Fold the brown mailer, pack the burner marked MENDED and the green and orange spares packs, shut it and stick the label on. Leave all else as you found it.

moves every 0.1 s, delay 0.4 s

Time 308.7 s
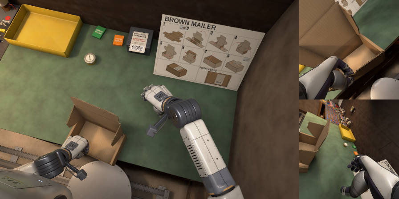C570 R504692313496600504438495578060t515509624i521584625m504584625r487585622l472587609e554646218 L434731275495599487461486409000t516461624i524449625m507449623r490460558l479460553e348693232

R488502507502505501500 L479500536500497500500r499499499
R481504510502507502500 L479500537500497500500
R479505512503508502500 L479500537
R478505513503508501500 L479500537500498500500
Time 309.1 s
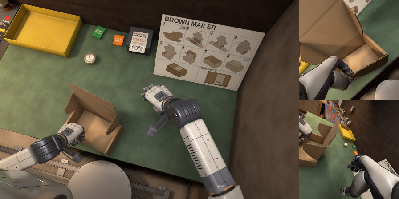C570 R504692313496600504438495578060t515509624i521584625m504584625r487585622l472587609e554646218 L427731288495599487464486408000t515461624i524450625m506448624r490459557l478458552e345694239

R479504512503508501500 L479500536500497500500
R479504512503508501500 L480500536500497500500e489496522
R479505512503508502500 L480501536500497500500
R479505512503508502500 L479500537500497500500
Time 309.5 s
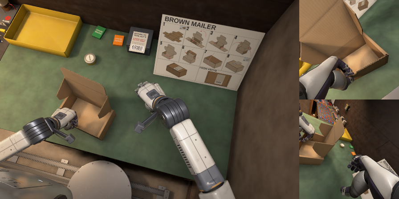C570 R496694317495600508446490584060t515509624i521584625m504584625r487585622l472587609e551652221 L418731304495599487467486407000t515461624i524450625m506448624r490458556l478458551e340693247

R479505512503508502500 L479500537
R483504510503506501500 L483500529500498500500
R491502505501503500500 L491500515
R498501501500501500500 L498500504
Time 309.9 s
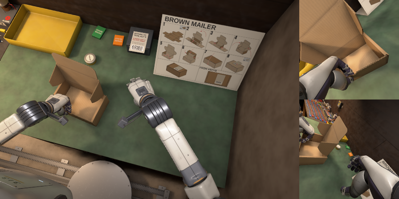C570 R487696323494599513457485589060t515509624i521584625m504584625r487585622l472587609e545662225 L409731319496599487471486405000t515461624i524450625m506448624r490458556l478458551e335691255

R501500499
R501500499
hold
Li494519490m499512494r500499499l500500499
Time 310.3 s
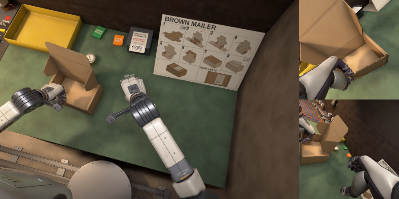C570 R481697326494599516464483592060t515509624i521584625m504584625r487585622l472587609e538670228 L403732329496599487473486405000t515461624i524450625m506448624r490458556l478458551e332689261

B500500495
B500500486
B500500475
B500500465
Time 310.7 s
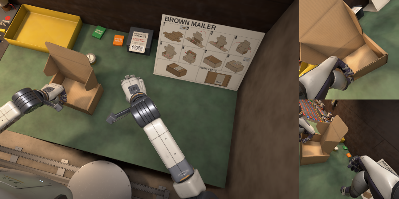C570 R482697326493598516464483592060t515509624i521584625m504584625r487585622l472587609e538670228 L403731329496599487473486405000t515461624i524450625m506448624r490458556l478458551e333689261

B500500456
B500500447
B500500439
B500500434
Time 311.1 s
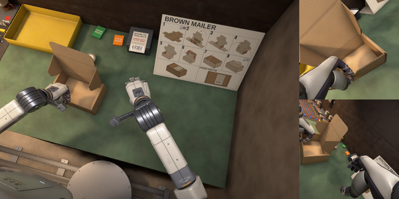C570 R487697322494598516469483593060t515509624i521584625m504584625r487585622l472587609e538670223 L409731329496599487468486406000t515461624i524450625m508449624r490457555l478458551e334689264

B500500428
B500500424
Lt506465481 B500500422
B500500422
